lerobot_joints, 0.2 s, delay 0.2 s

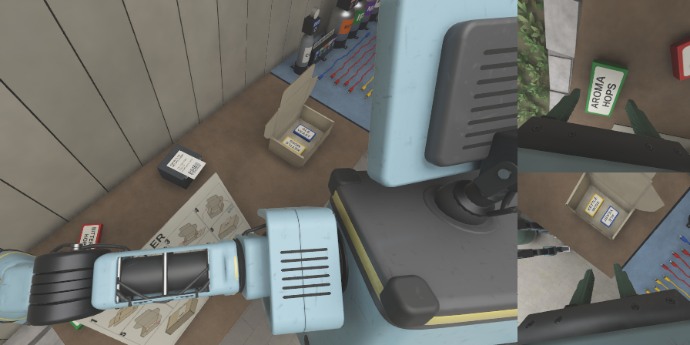R joints 121 25 -84 65 102 -96 -53, 598 -151 332, 1 19 -98, 99 11 3, 36. L joints 44 101 -100 54 154 -58 -24, 40 801 42, -13 -14 -98, 77 -63 -1, 82. Torso joints 460. Base. Camera -49 345 858, 51 -11 -86, -8 -99 7
{"right_j1.pos": 120.7, "right_j2.pos": 25.0, "right_j3.pos": -83.7, "right_j4.pos": 65.4, "right_j5.pos": 102.3, "right_j6.pos": -96.2, "right_j7.pos": -53.5, "right_grip.pos": 33, "left_j1.pos": 44.0, "left_j2.pos": 101.1, "left_j3.pos": -99.6, "left_j4.pos": 53.6, "left_j5.pos": 153.7, "left_j6.pos": -58.4, "left_j7.pos": -24.0, "left_grip.pos": 75, "t1.pos": 459.7, "forward.pos": 0.0, "left.pos": 0.0, "turn_left.pos": 0.0}

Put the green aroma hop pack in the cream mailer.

{"right_j1.pos": 120.7, "right_j2.pos": 25.0, "right_j3.pos": -83.7, "right_j4.pos": 65.4, "right_j5.pos": 102.3, "right_j6.pos": -96.2, "right_j7.pos": -53.5, "right_grip.pos": 33, "left_j1.pos": 44.2, "left_j2.pos": 97.9, "left_j3.pos": -102.0, "left_j4.pos": 50.8, "left_j5.pos": 156.2, "left_j6.pos": -57.4, "left_j7.pos": -25.3, "left_grip.pos": 75, "t1.pos": 459.8, "forward.pos": 0.2, "left.pos": -0.2, "turn_left.pos": 0.0}
